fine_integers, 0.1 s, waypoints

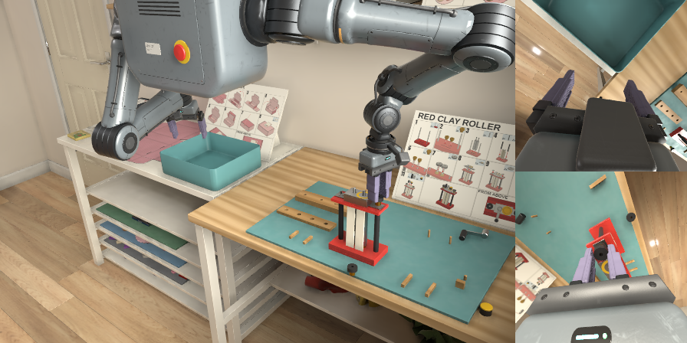R 253 -329 203, 0 0 -100, -95 31 0, 26. L 255 382 226, 23 12 -97, 49 -87 2, 94. Base. Camera -712 -811 783, 66 61 -43, 65 -76 -7
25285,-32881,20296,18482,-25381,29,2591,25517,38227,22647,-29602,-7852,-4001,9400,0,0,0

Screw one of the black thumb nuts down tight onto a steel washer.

25270,-32887,20310,5287,-30940,11,0,25519,38225,22646,-29602,-7854,-4001,9400,-53,39,-7
